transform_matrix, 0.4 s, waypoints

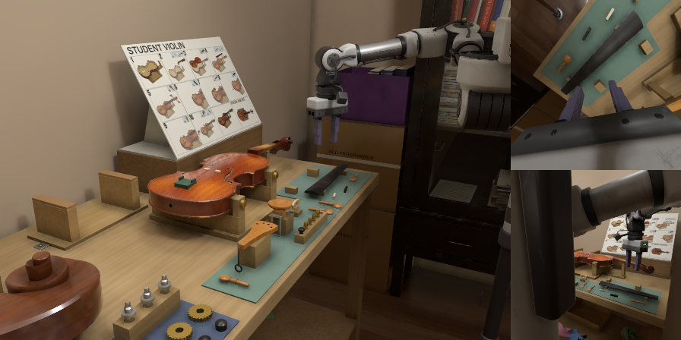R 620 -183 115, -1 0 -100, 62 79 0, 46. Base. Camera 342 1081 464, 34 -88 -33, -93 -36 0
matrix: -0.787 0.617 -0.008 0.620 0.617 0.787 0.002 -0.183 0.008 -0.003 -1.000 0.115; gripper: 0.046
base: 0.000 0.000 0.000

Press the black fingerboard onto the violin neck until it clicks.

matrix: -0.384 0.923 -0.005 0.606 0.923 0.384 0.007 -0.207 0.008 -0.002 -1.000 0.081
base: 0.000 -0.001 0.000
